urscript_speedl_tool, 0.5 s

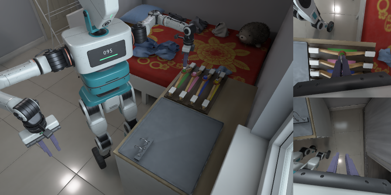R -403 743 441, 0 100 0, -73 0 -68, 26. L 256 833 1169, 0 100 0, 35 0 94, 3. Base. Camera 1772, -1 70 71, 100 2 0

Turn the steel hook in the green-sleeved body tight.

speedl(in_tool([0.000, 0.000, 0.000, 0.00, 0.00, 0.00]), a=5) # right
rq_move(203) # right
speedl(in_tool([0.000, -0.002, 0.001, -0.01, 0.01, 2.02]), a=5) # left
rq_move(255) # left
set_base([0.000, 0.000, 0.000])
